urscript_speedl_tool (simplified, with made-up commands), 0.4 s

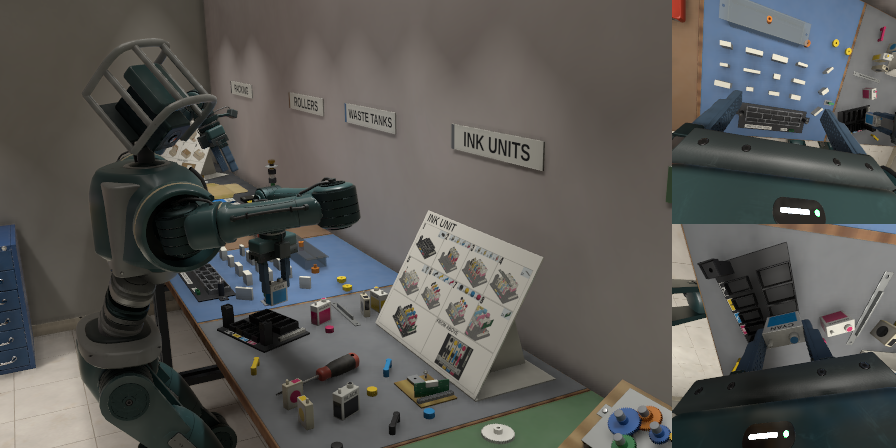R -167 591 1618, 0 100 -1, 73 0 68, 49. L -325 384 2053, 36 93 -1, 38 -16 -91, 110. Base. Camera 703, -1 27 96, 100 4 0

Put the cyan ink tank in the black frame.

right: speedl(in_tool([0.004, -0.001, 0.090, -0.01, -0.02, -0.02]), a=5)
right: rq_move(168)
left: speedl(in_tool([0.000, 0.000, 0.000, 0.00, 0.00, 0.00]), a=5)
left: rq_move(0)
set_base([0.000, 0.000, 0.000])
